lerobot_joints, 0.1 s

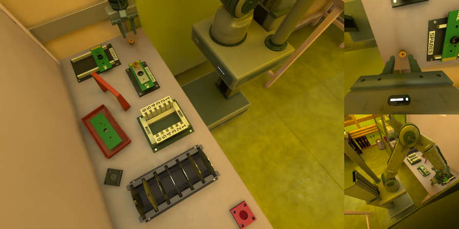R joints 3 27 -30 118 20 41 48, 445 -201 916, -1 0 -100, 100 -6 -1, 38. Torso joints 508. Base. Camera 546 428 1440, -15 -35 -93, -88 47 -4
{"j1.pos": 2.5, "j2.pos": 26.7, "j3.pos": -30.0, "j4.pos": 117.9, "j5.pos": 19.8, "j6.pos": 40.5, "j7.pos": 48.4, "grip.pos": 35, "t1.pos": 507.9, "forward.pos": 0.0, "left.pos": 0.0, "turn_left.pos": 0.0}

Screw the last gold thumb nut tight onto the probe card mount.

{"j1.pos": 5.4, "j2.pos": 29.0, "j3.pos": -27.8, "j4.pos": 118.3, "j5.pos": 21.2, "j6.pos": 37.7, "j7.pos": 43.0, "grip.pos": 35, "t1.pos": 508.0, "forward.pos": 0.0, "left.pos": 0.0, "turn_left.pos": 0.0}
